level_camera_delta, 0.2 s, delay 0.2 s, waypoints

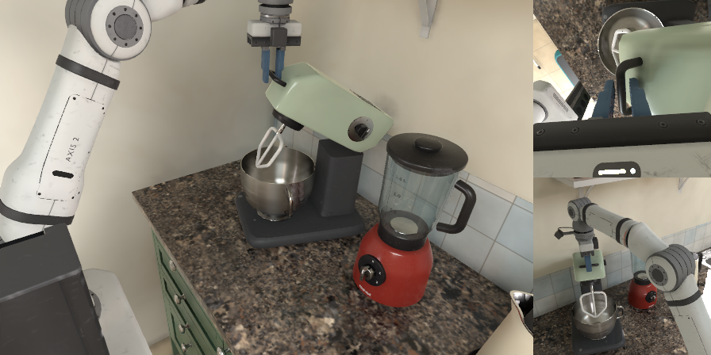R 21 263 853, -1 100 -1, 96 1 27, 19. Camera 690, 2 54 84, 100 -3 0

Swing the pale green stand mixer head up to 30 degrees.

R500492500501500499540
